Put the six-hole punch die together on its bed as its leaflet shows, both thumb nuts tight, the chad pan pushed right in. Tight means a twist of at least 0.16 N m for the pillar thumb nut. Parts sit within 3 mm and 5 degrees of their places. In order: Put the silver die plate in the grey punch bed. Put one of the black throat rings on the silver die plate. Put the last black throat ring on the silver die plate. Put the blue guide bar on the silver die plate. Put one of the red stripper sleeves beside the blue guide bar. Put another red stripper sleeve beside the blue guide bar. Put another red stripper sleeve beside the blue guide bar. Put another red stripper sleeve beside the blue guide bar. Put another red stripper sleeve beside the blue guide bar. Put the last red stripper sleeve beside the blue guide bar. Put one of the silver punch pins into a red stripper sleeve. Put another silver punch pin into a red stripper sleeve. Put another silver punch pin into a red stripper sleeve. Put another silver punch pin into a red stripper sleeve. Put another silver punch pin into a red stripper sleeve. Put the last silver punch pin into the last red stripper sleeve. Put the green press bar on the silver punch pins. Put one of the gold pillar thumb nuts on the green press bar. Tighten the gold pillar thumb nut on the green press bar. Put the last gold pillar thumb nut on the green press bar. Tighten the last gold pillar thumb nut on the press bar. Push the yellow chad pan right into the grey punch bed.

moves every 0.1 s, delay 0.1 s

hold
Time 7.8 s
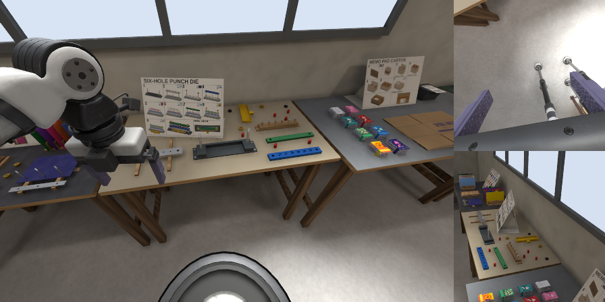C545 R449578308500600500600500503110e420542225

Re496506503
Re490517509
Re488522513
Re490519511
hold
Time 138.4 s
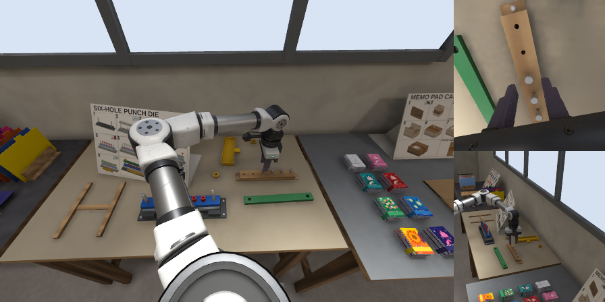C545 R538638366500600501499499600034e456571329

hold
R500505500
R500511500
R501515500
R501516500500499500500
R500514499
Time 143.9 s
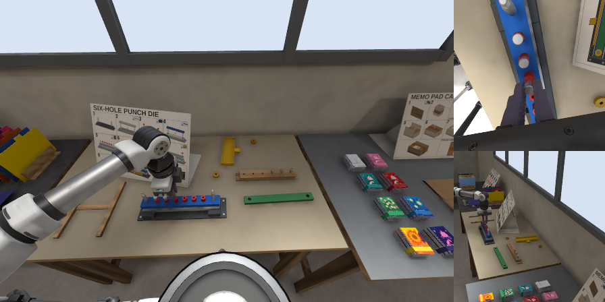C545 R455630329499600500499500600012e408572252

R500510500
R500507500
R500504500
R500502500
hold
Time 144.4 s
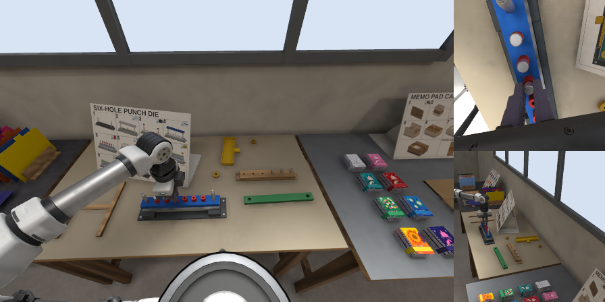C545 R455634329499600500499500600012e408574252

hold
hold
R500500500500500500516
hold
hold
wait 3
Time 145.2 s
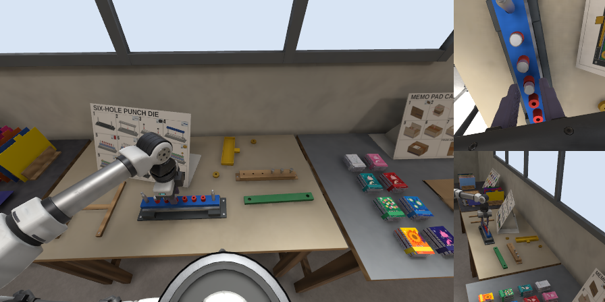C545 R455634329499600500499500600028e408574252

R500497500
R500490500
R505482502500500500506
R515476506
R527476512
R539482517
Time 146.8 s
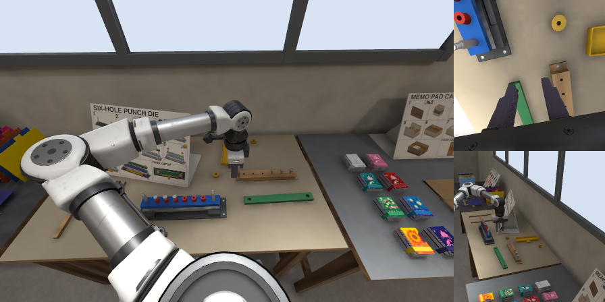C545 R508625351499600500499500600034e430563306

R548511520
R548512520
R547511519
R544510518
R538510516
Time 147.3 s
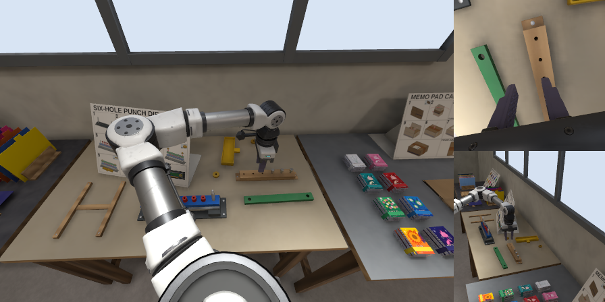C545 R534631361500600500499500600034e451566326

R529511513
R519511508
R510510504
R504507501
hold
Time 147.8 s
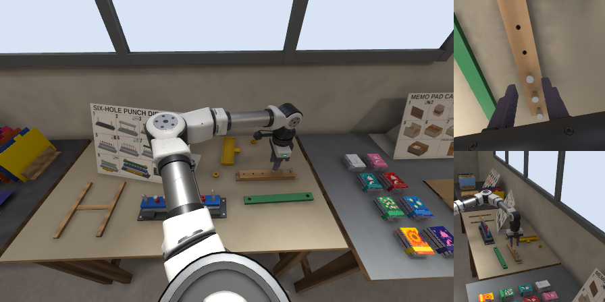C545 R548637366500600500499500600034e465570333

hold
hold
R500505501
R500511501
R500516500500499500500
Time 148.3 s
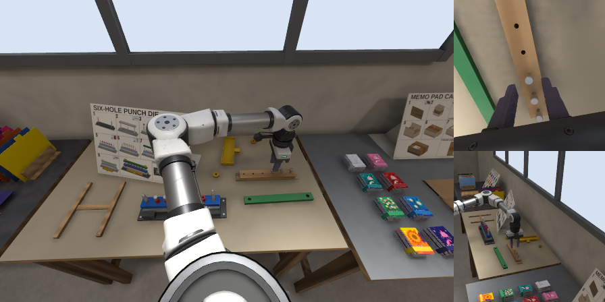C545 R549639367500600501499499600034e465571333

R500517500
R500514500
R500509500
hold
hold
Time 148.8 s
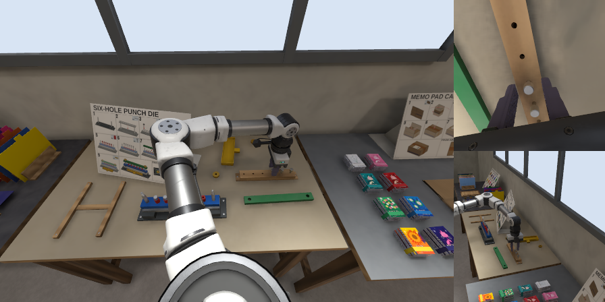C545 R549646367500600501498499600034e465574334

R500500500500500500466
hold
hold
hold
hold
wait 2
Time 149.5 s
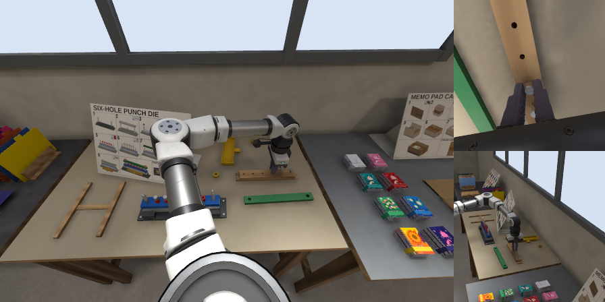C545 R549646367500600501498499600012e465574334

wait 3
R500494500
R499486500
R497477499
R492473497
R477477490
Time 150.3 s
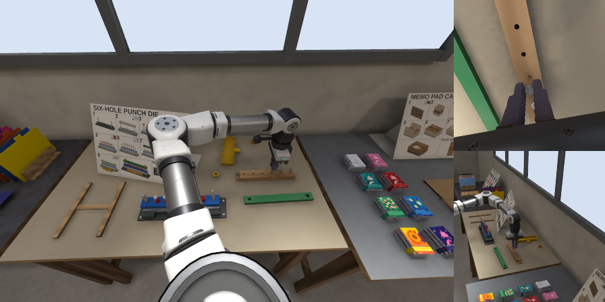C545 R548639366500600501498499600012e464571333

R463484483
R455489480
R454490479
R453490478
R453490478e460497465
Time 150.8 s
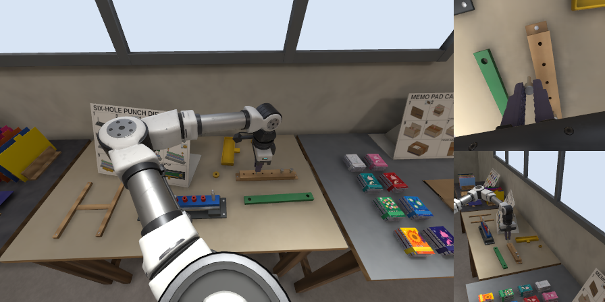C545 R527631357500600501498499600012e446566322

R453491479
R453491479
R453491479
R453490479
R453490479
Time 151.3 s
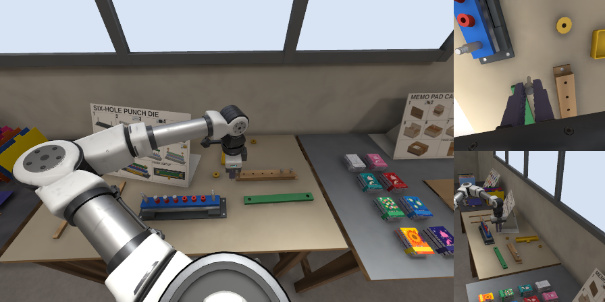C545 R502626346500600501498499600012e426564302

R453490479
R454491479
R454491479
R455491480
R458492481
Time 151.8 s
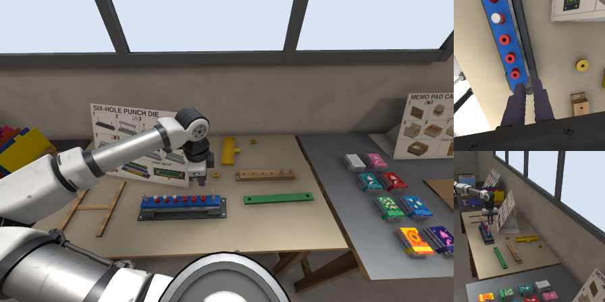C545 R476621335500600501498499600012e413563274

R466499485
R475507489
R487512494
R496512498
R499510500
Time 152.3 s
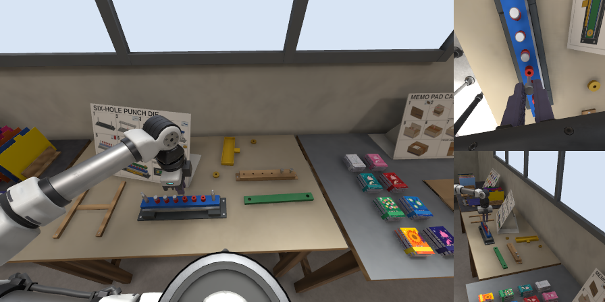C545 R463623329500600500498500600012e409566257

R500507500500501500500
hold
hold
R500500500
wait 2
R500501500
R500503501
R500505501
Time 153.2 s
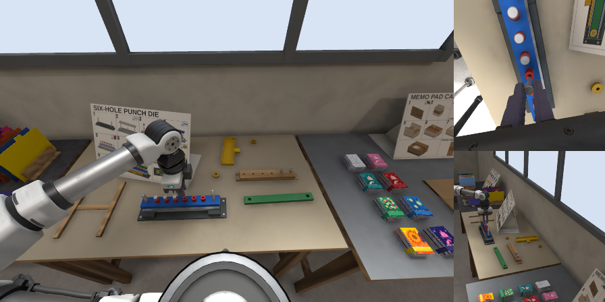C545 R463626329500600500499500600012e409568257

R500507500
R500509500
R500511500
R500512500
R501512500
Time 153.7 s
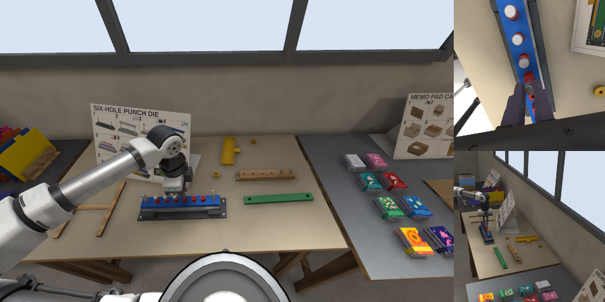C545 R462630330500600500499500600012e408570257

R500510500
R500507500
R500504500
R500502500
R500501500
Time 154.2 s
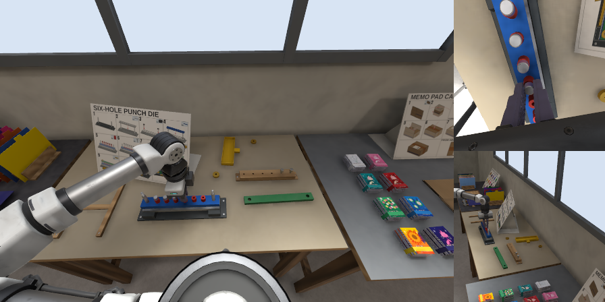C545 R463634330500600500499500600012e408572258

hold
hold
R500501500500500500516
hold
hold
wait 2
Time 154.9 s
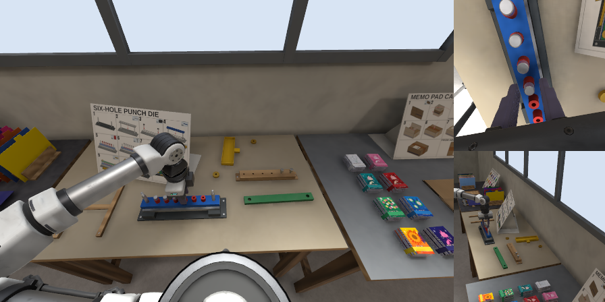C545 R463635330499600500499500600028e408572257

hold
R500496500
R500489500
R505481502500500500506
R514474506
R526473511
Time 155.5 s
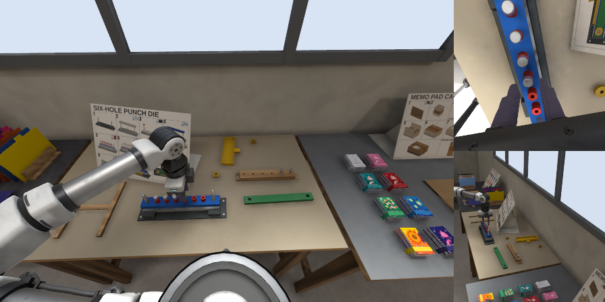C545 R464629330500600501499499600028e408570258

R539478516
R547485519
R550490521
R551497521e521493555
R551504520e525498555
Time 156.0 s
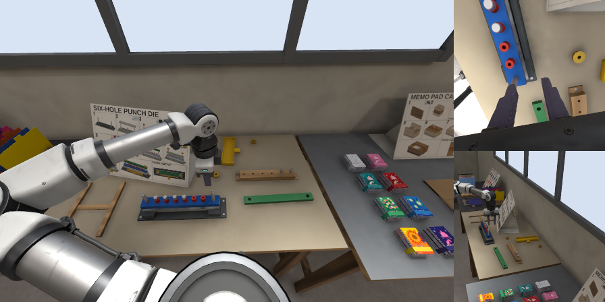C545 R487620339499600500499499600034e415562280

R550509520e527501552
R550510520
R550511520
R551511520
R550512521
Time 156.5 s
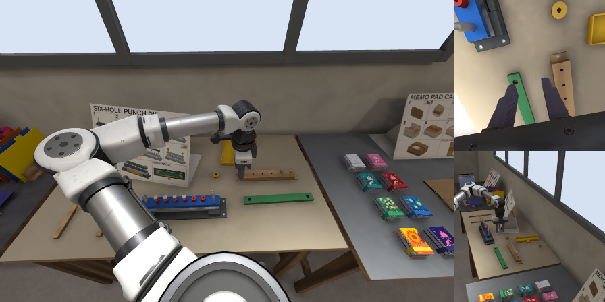C545 R514625349500600500499500600034e431562307

R550512521
R550511520
R550511520
R549511520
R546510519
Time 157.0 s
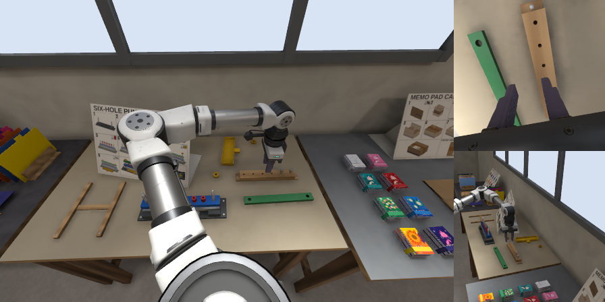C545 R541631360500600500499500600034e454565327

R539511516
R531511513
R520511509
R510510505
R503507502
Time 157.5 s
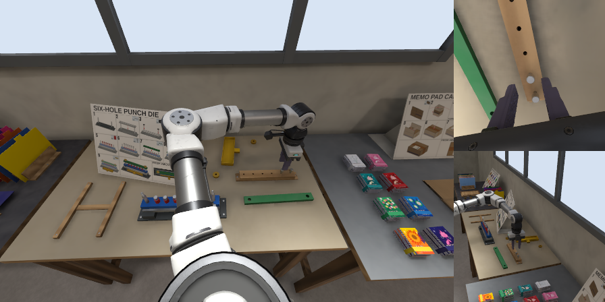C545 R558636366500600501499499600034e473569336

R501503500
R500501500
hold
hold
R500505500
R500510500
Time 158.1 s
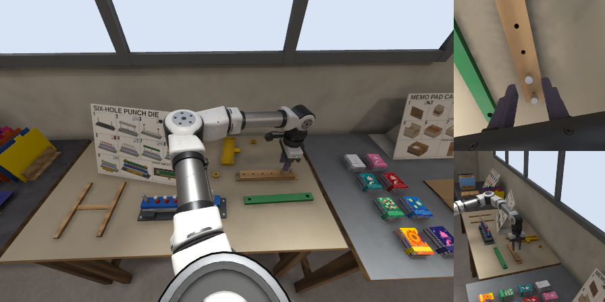C545 R559638367500600501499499600034e474570336

R500515500
R500516500500499500500
R500514499
R500509500
R500504500
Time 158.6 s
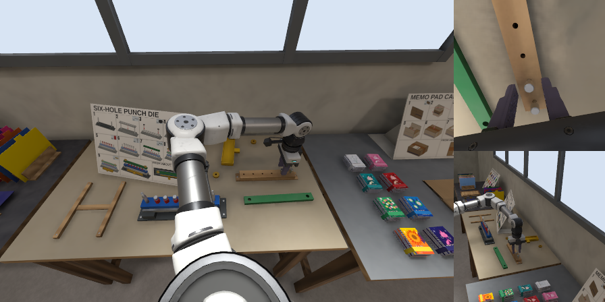C545 R558645367500600501498499600034e474573337

hold
hold
R500500500500500500466
hold
hold
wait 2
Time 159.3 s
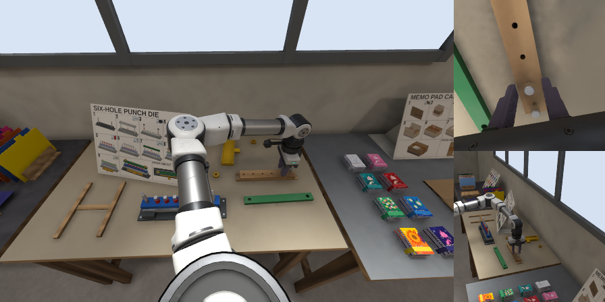C545 R559646367500600501498499600032e474574337

hold
hold
hold
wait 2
R500493500
R500485500
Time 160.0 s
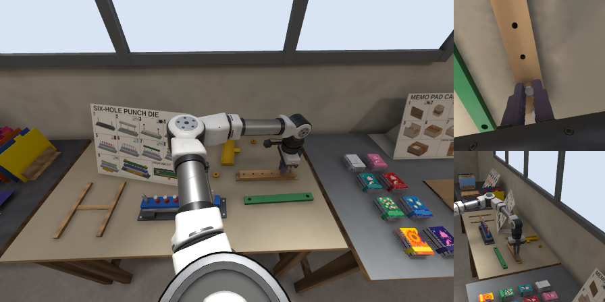C545 R559646367500600501498499600012e474574337

R497477499
R491473497
R476477490
R461483483
R454487479
